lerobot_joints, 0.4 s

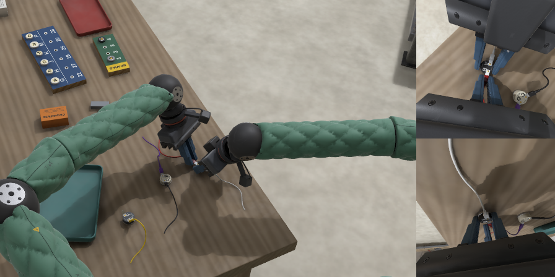R joints 96 38 -95 114 71 -62 46, 778 -2 18, 43 32 -84, -59 81 0, 28. L joints 104 29 -106 87 127 -79 92, 802 23 23, -32 -27 -91, -64 76 0, 9. Torso joints 481. Camera -222 392 1347, 61 -25 -75, -29 -95 7
{"right_j1.pos": 96.3, "right_j2.pos": 37.6, "right_j3.pos": -95.2, "right_j4.pos": 113.8, "right_j5.pos": 70.6, "right_j6.pos": -62.1, "right_j7.pos": 46.1, "right_grip.pos": 26, "left_j1.pos": 103.9, "left_j2.pos": 28.6, "left_j3.pos": -106.3, "left_j4.pos": 87.3, "left_j5.pos": 127.2, "left_j6.pos": -79.1, "left_j7.pos": 91.8, "left_grip.pos": 8, "t1.pos": 480.7}

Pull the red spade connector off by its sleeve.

{"right_j1.pos": 96.5, "right_j2.pos": 37.6, "right_j3.pos": -95.2, "right_j4.pos": 113.9, "right_j5.pos": 71.3, "right_j6.pos": -62.7, "right_j7.pos": 46.0, "right_grip.pos": 0, "left_j1.pos": 103.7, "left_j2.pos": 26.8, "left_j3.pos": -106.2, "left_j4.pos": 84.5, "left_j5.pos": 127.0, "left_j6.pos": -84.0, "left_j7.pos": 82.5, "left_grip.pos": 0, "t1.pos": 478.9}
